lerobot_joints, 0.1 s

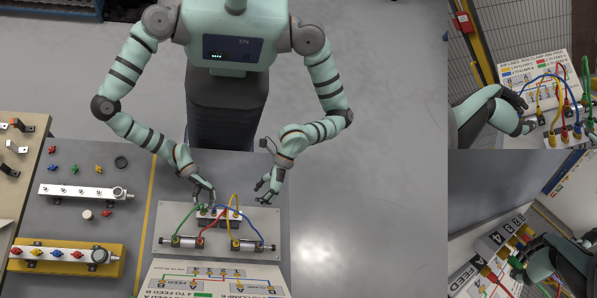R joints 63 43 -97 98 -38 -53 57, 538 -55 937, 99 0 -13, 0 100 -1, 15, tips 12 24 104, 18 52 105, 4 52 106. L joints 34 38 -26 120 50 -84 98, 513 113 1053, 25 -53 -81, -97 -20 -16, 21, tips 12 -22 105, 18 -56 105, 3 -57 105. Torso joints 320. Base. Camera 859 -43 2120, -42 4 -91, -5 100 6
{"right_j1.pos": 62.6, "right_j2.pos": 42.9, "right_j3.pos": -97.4, "right_j4.pos": 98.2, "right_j5.pos": -38.3, "right_j6.pos": -53.2, "right_j7.pos": 57.4, "right_grip.pos": 19, "right_thumb_x.pos": 12.0, "right_thumb_y.pos": 24.0, "right_thumb_z.pos": 104.0, "right_index_x.pos": 17.9, "right_index_y.pos": 52.3, "right_index_z.pos": 105.1, "right_middle_x.pos": 3.8, "right_middle_y.pos": 51.8, "right_middle_z.pos": 105.8, "left_j1.pos": 33.7, "left_j2.pos": 37.8, "left_j3.pos": -26.0, "left_j4.pos": 119.8, "left_j5.pos": 50.3, "left_j6.pos": -83.5, "left_j7.pos": 97.6, "left_grip.pos": 27, "left_thumb_x.pos": 12.5, "left_thumb_y.pos": -22.4, "left_thumb_z.pos": 104.5, "left_index_x.pos": 17.8, "left_index_y.pos": -56.2, "left_index_z.pos": 105.1, "left_middle_x.pos": 3.2, "left_middle_y.pos": -56.7, "left_middle_z.pos": 105.4, "t1.pos": 320.5, "forward.pos": 0.0, "left.pos": 0.0, "turn_left.pos": 0.0}

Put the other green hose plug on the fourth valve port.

{"right_j1.pos": 64.1, "right_j2.pos": 45.2, "right_j3.pos": -96.0, "right_j4.pos": 101.1, "right_j5.pos": -34.8, "right_j6.pos": -49.7, "right_j7.pos": 58.9, "right_grip.pos": 24, "right_thumb_x.pos": 12.0, "right_thumb_y.pos": 22.3, "right_thumb_z.pos": 104.1, "right_index_x.pos": 17.9, "right_index_y.pos": 53.5, "right_index_z.pos": 105.1, "right_middle_x.pos": 3.8, "right_middle_y.pos": 53.1, "right_middle_z.pos": 105.8, "left_j1.pos": 33.7, "left_j2.pos": 37.8, "left_j3.pos": -26.0, "left_j4.pos": 119.8, "left_j5.pos": 50.3, "left_j6.pos": -83.5, "left_j7.pos": 97.5, "left_grip.pos": 27, "left_thumb_x.pos": 12.3, "left_thumb_y.pos": -21.6, "left_thumb_z.pos": 104.4, "left_index_x.pos": 17.8, "left_index_y.pos": -56.2, "left_index_z.pos": 105.0, "left_middle_x.pos": 3.2, "left_middle_y.pos": -57.3, "left_middle_z.pos": 105.3, "t1.pos": 320.5, "forward.pos": -0.1, "left.pos": -0.1, "turn_left.pos": 0.0}
